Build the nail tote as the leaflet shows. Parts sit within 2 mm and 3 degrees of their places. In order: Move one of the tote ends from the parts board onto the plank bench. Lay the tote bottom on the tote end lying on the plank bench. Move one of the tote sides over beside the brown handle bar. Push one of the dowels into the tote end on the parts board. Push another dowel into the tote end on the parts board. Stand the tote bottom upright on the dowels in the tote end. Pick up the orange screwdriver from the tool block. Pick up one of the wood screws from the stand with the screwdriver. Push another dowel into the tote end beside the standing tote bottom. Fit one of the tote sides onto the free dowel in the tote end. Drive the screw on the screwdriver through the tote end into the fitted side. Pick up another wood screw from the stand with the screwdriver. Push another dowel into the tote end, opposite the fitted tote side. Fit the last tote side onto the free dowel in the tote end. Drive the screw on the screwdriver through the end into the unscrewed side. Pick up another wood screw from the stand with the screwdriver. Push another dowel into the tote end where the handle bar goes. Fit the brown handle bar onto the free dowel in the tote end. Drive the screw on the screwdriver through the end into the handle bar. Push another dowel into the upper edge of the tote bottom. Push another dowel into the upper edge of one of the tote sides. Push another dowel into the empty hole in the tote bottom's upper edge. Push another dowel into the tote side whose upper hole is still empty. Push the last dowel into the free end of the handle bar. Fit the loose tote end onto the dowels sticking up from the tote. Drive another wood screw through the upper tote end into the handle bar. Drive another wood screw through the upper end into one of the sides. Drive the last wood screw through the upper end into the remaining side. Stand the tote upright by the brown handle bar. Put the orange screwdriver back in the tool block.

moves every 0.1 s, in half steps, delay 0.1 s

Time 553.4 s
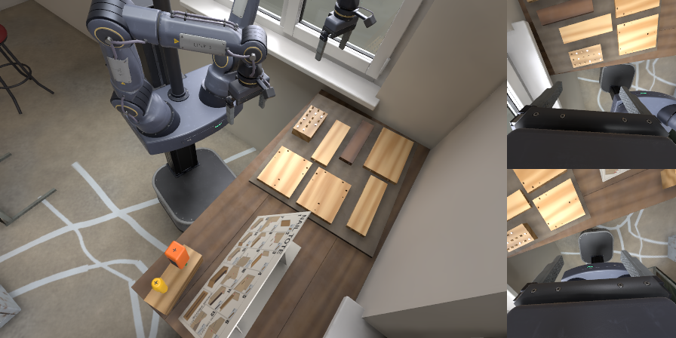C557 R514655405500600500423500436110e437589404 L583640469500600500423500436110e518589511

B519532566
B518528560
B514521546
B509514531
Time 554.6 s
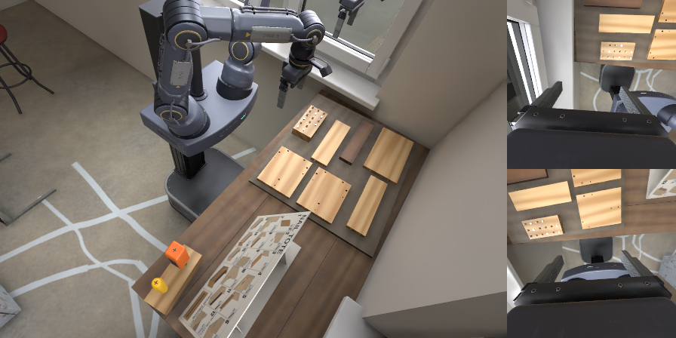C557 R547656427500600500440500420110e472589407 L599640505500600500440500420110e525589530

R494506487507496494460 L492510482498498489460
R493514474513492488460 L489526462496496475460
R489520455520488475460 L485542432494494459460
R489526443525484467500 L483556413492492448500
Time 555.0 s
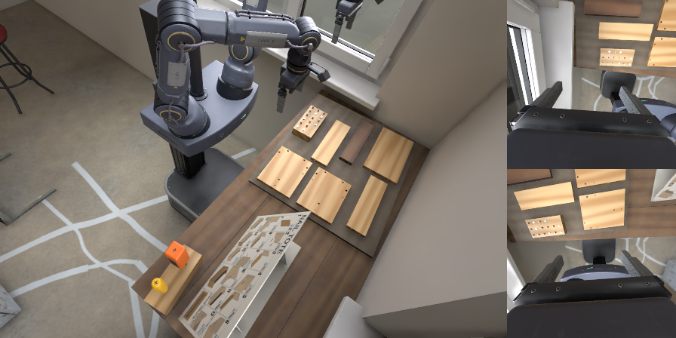C557 R547658423505600506444508418110e469589405 L598644500511599499442505419105e522589532

R493528433524482458500 L486564401492492446460
R497530433521484455460 L491568397497494450460
R503532433516488451460 L500570396501496458460
R508534433512490449460 L507570396502498467460
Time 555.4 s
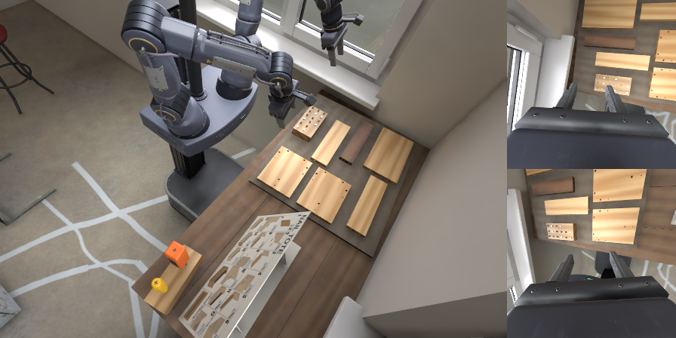C557 R546663411529593523458533416069e453589397 L596656482542591497450521416054e515589536

R514540433506494449460 L512572398501500475460
R519550432504498450460 L515576397499502480500
R526560431498504452500 L519580398497504486500
R532566431494510459500 L522580399495506490500
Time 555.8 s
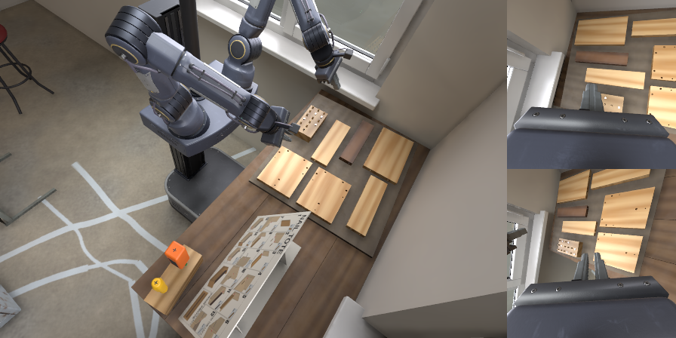C557 R550674396561573530479552417004e447590393 L599673458560580498456531416000e533589525

R536570437487516472500 L524580402491508495500
R541572441481522482500 L523580404490508498500
R544572444477526494500 L525580405487508501500
R548572441474528501500 L525582403483508505500
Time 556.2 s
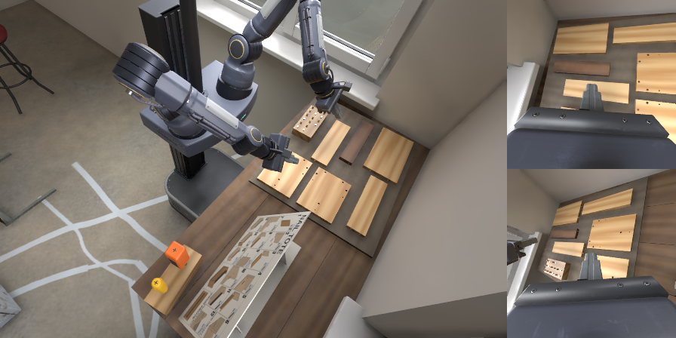C557 R558689382576563515477547415000e452599377 L604690437562578490452528417000e552596506

R552566440472526507500 L524582402480506508500
R554564441470526512500e584546474 L523582404478506509500
R555560439470524517500e599532498 L522580406477504511500
R553562438473520520500e605526516 L521580410477502511500
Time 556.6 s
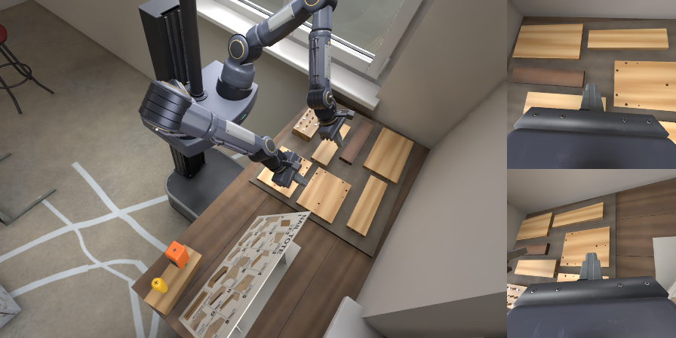C557 R567702371574567491461531413000e464612365 L608706419558579478447516417000e565608490

R550562440476516523500e607522529 L514576426482500508500
R544564444479512528500e603530532 L511572448487500506500
R535564458485508524500e586538521 L509552476492500504500
R523564472490504520500e567544510 L504536495
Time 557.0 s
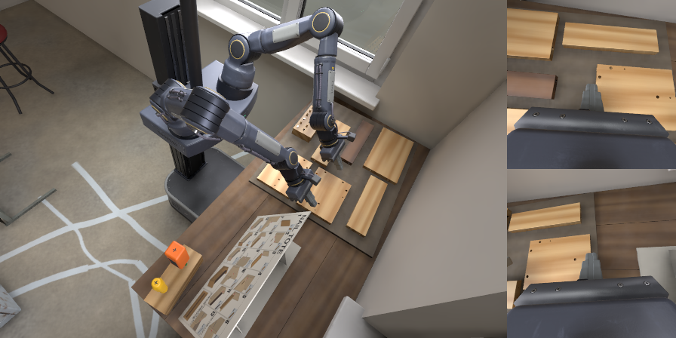C557 R578717357557576469447506416000e485618369 L611724402552579467445501416000e573622478

R511552487 L501516503
R503534497
R498518499
hold
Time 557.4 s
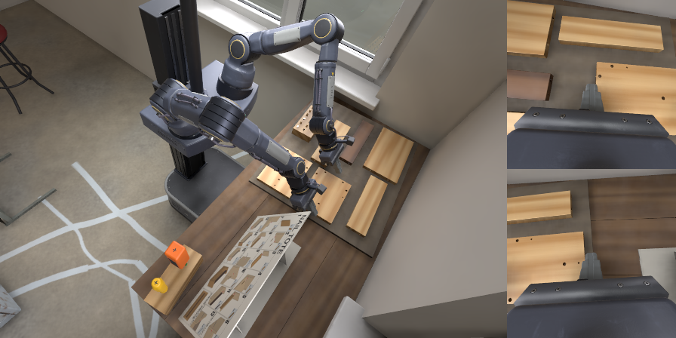C557 R580727354552579467446500416000e495625370 L611727402551579466445500416000e575625477

hold
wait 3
R499496504 L497496503
hold
hold
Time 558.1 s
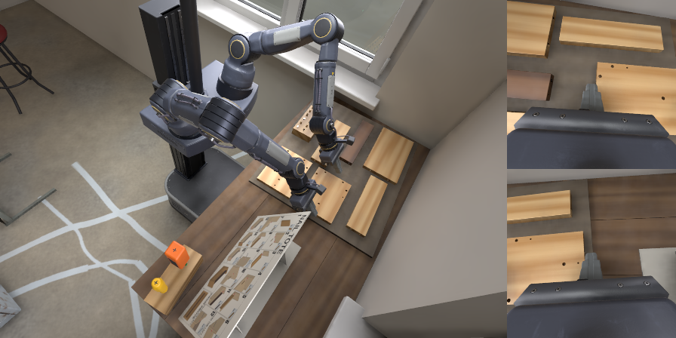C557 R580727354552579467446500416000e495625370 L611727402551579466445500416000e575625477

hold
R499504502 L501504503
R499510502 L501512503
R501516503 L503518503
R502520501498500499500 L503520503
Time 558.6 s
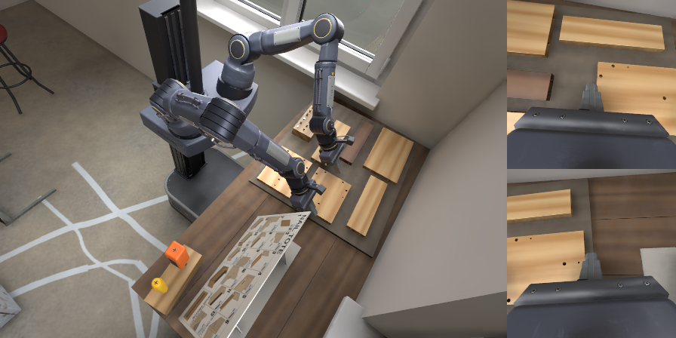C557 R581728355552579467446500416000e495626369 L612728402551579466445500416000e576626477

R499522502 L501522503
R497522501 L497524501
R499516502 L497518501
R499512502 L497512501
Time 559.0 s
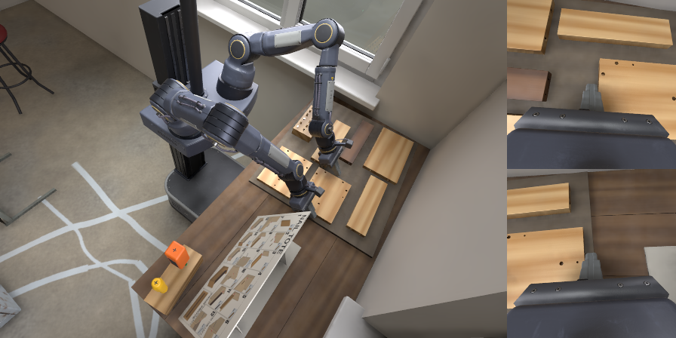C557 R581732355552579466446500416000e497629369 L612732402551579466445500416000e577629475

R502506507 L495506496
R505502510 L493502491
R508498514 L490498488
R505498515 L489498490
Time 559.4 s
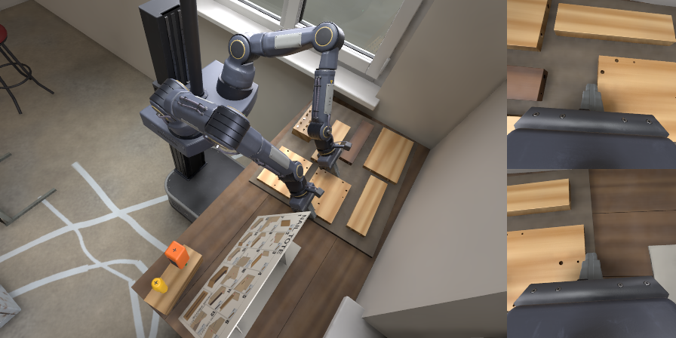C557 R582735355552579466446500416000e498631369 L612735401551579466445500416000e577631474

R508498518 L488498485
R509498521 L485498482
L485498482497502501500
hold
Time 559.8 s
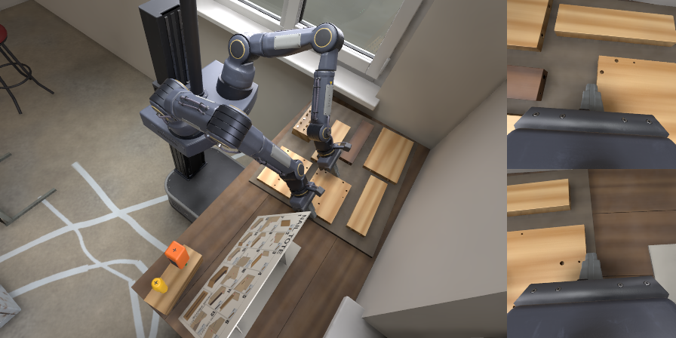C557 R582735356551578464444498417000e499631369 L612735401553579468447502415000e577631473

hold
R511494521 L485494484
R511490521 L485490484
R509484522 L483484483
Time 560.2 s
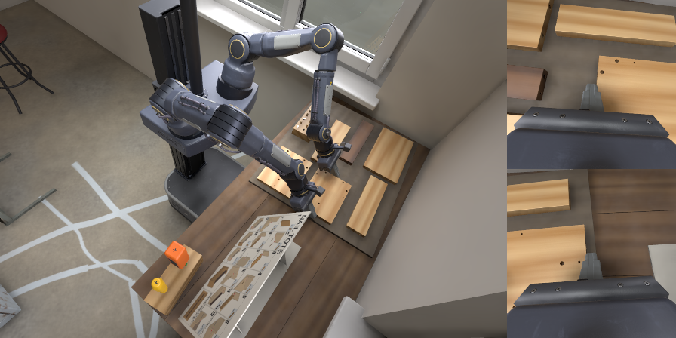C557 R582735355550578464444498417000e500631370 L612735401553579469447502415000e577631473

R506478524 L480476484
R504470523 L478470485
R497466525 L473466486
R480468531505498498500 L457468488495506502500
